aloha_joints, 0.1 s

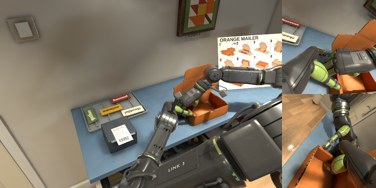R joints 55 18 -70 86 71 -58 -33, 461 58 26, 10 3 -99, 3 100 3, 5, tips 13 34 123, 21 54 124, 4 55 124, -13 59 121, -27 63 109. L joints 24 48 -52 110 32 -24 94, 474 81 57, 10 -87 -48, -98 -17 10, 96, tips 18 13 123, 21 -106 124, 4 -106 125, -13 -107 122, -28 -104 102. Torso joints 382. Base. Camera -55 514 620, 75 -33 -58, -42 -90 -4
[0.421, 0.842, -0.905, 1.914, 0.563, -0.415, 1.634, 1.00, 0.018, 0.013, 0.123, 0.021, -0.106, 0.124, 0.004, -0.106, 0.125, -0.013, -0.107, 0.122, -0.028, -0.104, 0.102, 0.954, 0.318, -1.219, 1.505, 1.243, -1.010, -0.582, 0.06, 0.013, 0.034, 0.123, 0.021, 0.054, 0.124, 0.004, 0.055, 0.124, -0.013, 0.059, 0.121, -0.027, 0.063, 0.109, 0.382, 0.000, 0.000, 0.000]

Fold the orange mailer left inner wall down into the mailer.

[0.413, 0.834, -0.904, 1.908, 0.552, -0.415, 1.633, 1.00, 0.015, 0.012, 0.123, 0.021, -0.106, 0.124, 0.004, -0.106, 0.125, -0.013, -0.107, 0.122, -0.028, -0.105, 0.102, 0.945, 0.318, -1.222, 1.496, 1.243, -1.003, -0.591, 0.00, 0.015, 0.040, 0.122, 0.021, 0.050, 0.122, 0.004, 0.053, 0.123, -0.013, 0.059, 0.121, -0.027, 0.064, 0.109, 0.382, 0.000, 0.000, 0.000]
